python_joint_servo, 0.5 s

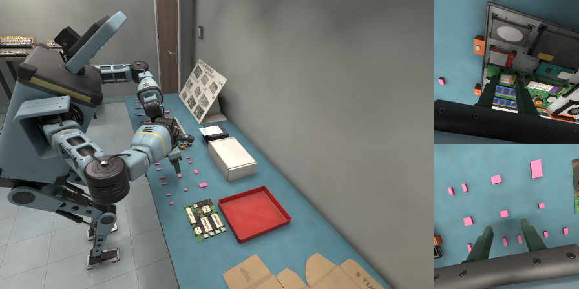R joints 124 72 -95 126 82 -81 54, 443 -326 76, 17 2 -99, 1 -100 -1, 51. L joints 126 1 -104 97 75 -78 -79, 474 -70 35, 31 1 -95, -3 100 0, 33. Torso joints 357. Base. Camera 254 -1025 713, 39 72 -58, 90 -42 9
right.servo_j([2.166, 1.262, -1.661, 2.204, 1.436, -1.421, 0.945])
right.gripper.move(0.051)
left.servo_j([2.193, 0.012, -1.823, 1.692, 1.305, -1.365, -1.373])
left.gripper.move(0.033)
torso.move(0.357)
base.move(0.000, 0.000, 0.000)

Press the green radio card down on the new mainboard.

right.servo_j([2.188, 1.263, -1.675, 2.206, 1.444, -1.421, 0.945])
left.servo_j([2.321, 0.032, -1.717, 1.702, 1.444, -1.450, -1.427])
left.gripper.move(0.070)
torso.move(0.354)
